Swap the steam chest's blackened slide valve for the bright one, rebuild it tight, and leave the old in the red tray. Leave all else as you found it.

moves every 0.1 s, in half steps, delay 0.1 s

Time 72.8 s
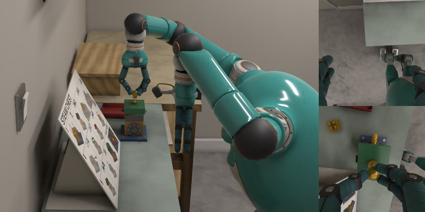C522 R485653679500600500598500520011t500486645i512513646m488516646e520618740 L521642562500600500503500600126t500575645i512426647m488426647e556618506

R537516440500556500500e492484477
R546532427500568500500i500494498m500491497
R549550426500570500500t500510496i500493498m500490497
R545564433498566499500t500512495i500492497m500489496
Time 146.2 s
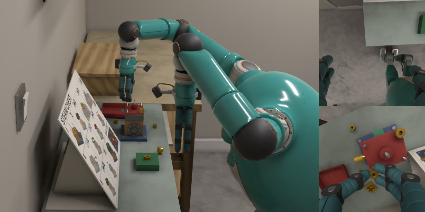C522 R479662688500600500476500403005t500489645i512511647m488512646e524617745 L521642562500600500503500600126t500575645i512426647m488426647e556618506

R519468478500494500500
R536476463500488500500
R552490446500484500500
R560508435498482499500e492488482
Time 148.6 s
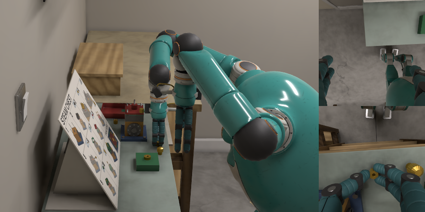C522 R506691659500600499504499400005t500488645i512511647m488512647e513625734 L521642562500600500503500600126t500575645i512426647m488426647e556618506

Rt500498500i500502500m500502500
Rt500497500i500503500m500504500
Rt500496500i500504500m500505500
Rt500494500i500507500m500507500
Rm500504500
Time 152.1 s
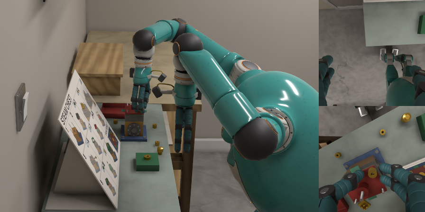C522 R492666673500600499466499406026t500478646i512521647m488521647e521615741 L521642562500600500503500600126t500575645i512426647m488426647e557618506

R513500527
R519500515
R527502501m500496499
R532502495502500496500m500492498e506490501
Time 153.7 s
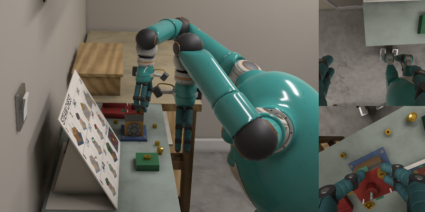C522 R494666676499600499466499406028t500481645i512522647m488529648e524615744 L521642562500600500503500600126t500575645i512426647m488426647e556618506

R528502486t500498501m500488498
R496500466m500486497
R460500444t500499500m500489498
R452502458m500498500
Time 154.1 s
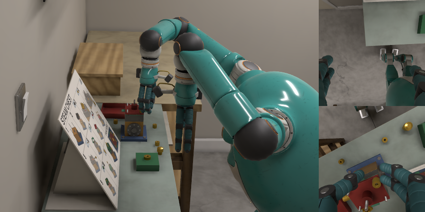C522 R496666670500600500466500406025t500478646i512521647m488520646e523614742 L521642562500600500503500600126t500575645i512426647m488426647e556618506

R464502492m500502501
R462500511t500504499
R460502519t500508498m500502500
R499504536t500512498e523498533
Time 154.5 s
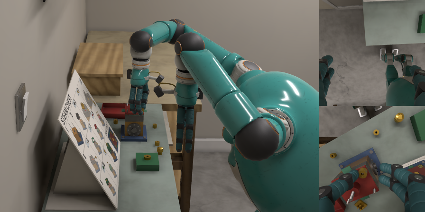C522 R489666669501600500466500406033t500470647i512521647m488520647e518615736 L521642562499600500503500600126t500575645i512426647m488426647e556618506

R542500552t500510498m500501500
R551496539t500503499
R537498511t500499500
R533502493t500497500
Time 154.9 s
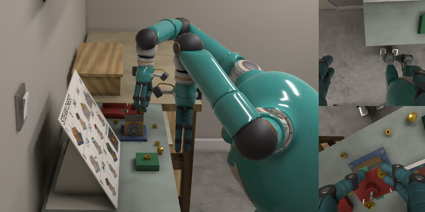C522 R494666676499600499466499406028t500481645i512522647m488530648e524615744 L521642562500600500503500600126t500575645i512426647m488426647e556618506

R528502486m500488498
R495500463m500486497
R460500444m500488497
R453502461m500497499
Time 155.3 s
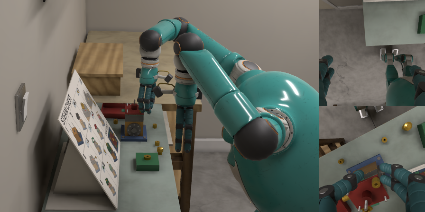C522 R496666670500600500466500406025t500478645i512521647m488520646e522615742 L521642562500600500503500600126t500575645i512426647m488426647e556618506

R464502492m500502501e492498486
R463500510t500504500
R461502517t500508499m500503501
R499504536t500512498
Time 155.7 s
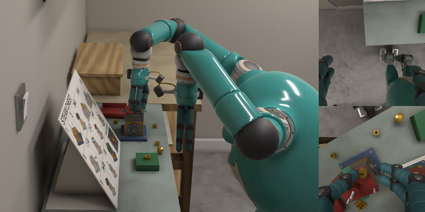C522 R489666669501600500466500406034t500470647i512521647m488520647e518615736 L521642562499600500503500600126t500575645i512426647m488426647e556618506

R542500552t500510498
R551498539t500503500
R535500510t500499500
R533502493t500497500
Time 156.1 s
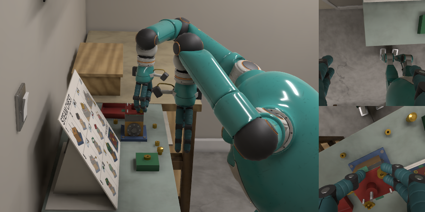C522 R494666676499600499466499406028t500480645i512522647m488529648e524615744 L521642562500600500503500600126t500575645i512426647m488426647e556618506

R530502487t500498500m500488497
R494500465m500486497
R458500443m500489497e459494441
R453502461m500497500
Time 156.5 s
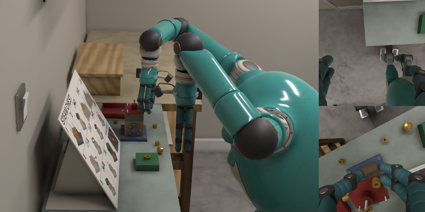C522 R496666670500600500466500406025t500478645i512521647m488520646e522615742 L521642562500600500503500600126t500575645i512426647m488426647e556618506

R464500492m500502501
R463500510
R461502517t500508499m500503501
R499504536t500512498
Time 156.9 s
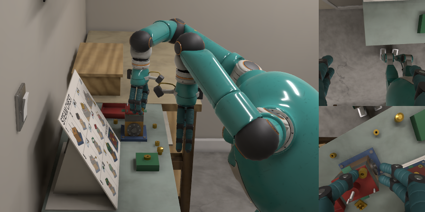C522 R489666669501600500466500406033t500470647i512521647m488520646e518615736 L521642562499600500503500600126t500575645i512426647m488426647e556618506

R544500553t500510498m500501500
R551498539t500503499
R535498510t500499500
R533502493t500497500
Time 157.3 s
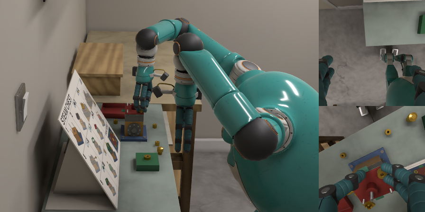C522 R494666676499600499466499406028t500481645i512522647m488530648e524616744 L521642562500600500503500600126t500575645i512426647m488426647e556618506

R532502488m500488498e502490496
R512500477m500486497e490488481
R486500467m500488497
R466502484m500497499
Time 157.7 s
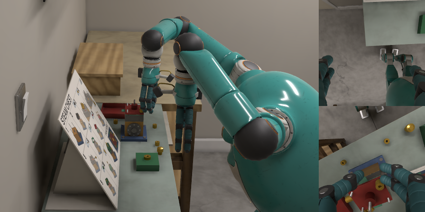C522 R498666672500600500466500406025t500478645i512521647m488520646e524614743 L521642562500600500503500600126t500575645i512426647m488426647e556618506

R458502507m500502501
R473500513m500504501
hold
hold
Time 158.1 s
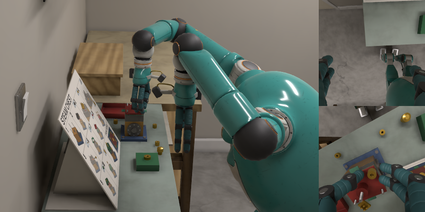C522 R492666672500600500466500406025t500478645i512521647m488520646e521615740 L521642562500600500503500600126t500575645i512426647m488426647e556618506

hold
hold
R508500493
R516498484
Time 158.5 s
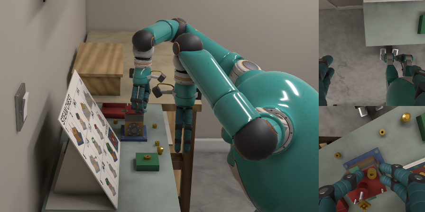C522 R492666672500600500466500406026t500478645i512521647m488521646e521615740 L521642562500600500503500600126t500575645i512426647m488426647e556618506

R508498473
R494500469
R482502483
R473500499t500502500
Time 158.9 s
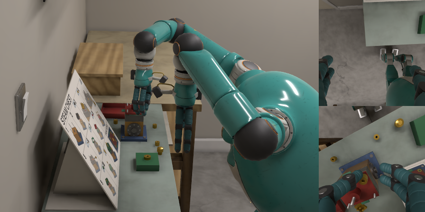C522 R493666667501600500466500406030t500474646i512521647m488521646e519615737 L521642562500600500503500600126t500575645i512426647m488426647e556618506

R465502510t500506499
R464502517t500509499
R499502536t500513498e522498530
R539500553t500511498
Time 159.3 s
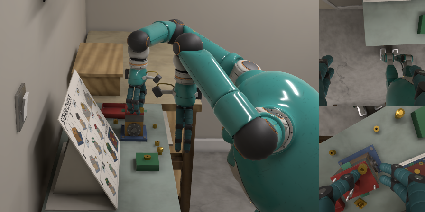C522 R488666670501600500466500406029t500475646i512521647m488521646e518616736 L520642562500600500503500600126t500575645i512426647m488426647e556618506

R550498538t500504499
R536500508t500498500
R533502493
R527502487m500488498
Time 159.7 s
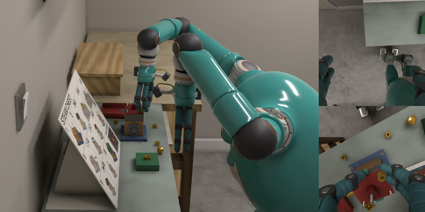C522 R496666675499600499466499406029t500480645i512522647m488531648e524615744 L520642561500600500503500600126t500575645i512426647m488426647e556618506

R494500465m500487498
R460500444t500499500m500489498
R452502458m500497499
R464502492m500502500e489498483
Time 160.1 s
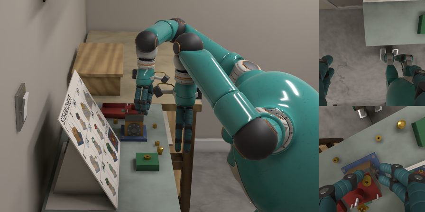C522 R493666667501600500466500406025t500477646i512521647m488518646e520615738 L521642562500600500503500600126t500575645i512426647m488426647e556618506

R463500510
R460502519t500507499m500503501
R496504537t500512498
R541500554t500511498
